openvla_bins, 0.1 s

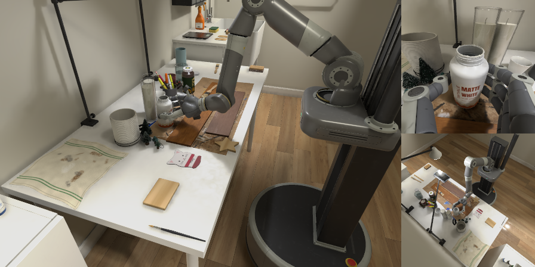R -159 -104 1181, -91 12 39, 26 -55 80, 66, tips 0 -46 175, 30 42 178, 0 44 178, -30 42 178. Camera 657, -1 -83 -56

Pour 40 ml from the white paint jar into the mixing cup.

128 128 128 128 128 128 86 128 128 128 128 128 128 128 128 128 128 128 128
